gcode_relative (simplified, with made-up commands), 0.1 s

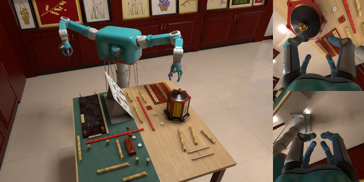R 316 -402 334, 0 0 -100, -66 -75 0, 21, tips 0 -17 123, 17 0 123, 0 17 123, -17 0 123. L 342 661 329, 0 0 -100, 73 -68 0, 69, tips 0 41 123, 41 0 123, 0 -41 123, -42 0 123. Base. Camera 1672 899 1178, -74 -32 -59, -39 92 -2

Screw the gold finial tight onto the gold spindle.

T1 G91 G1 X0.0 Y0.0 Z0.0 A0.0 B0.0 C0.0 S21.7
T2 G91 G1 X-4.4 Y-6.1 Z2.7 A-0.1 B0.1 C10.0 S69.9
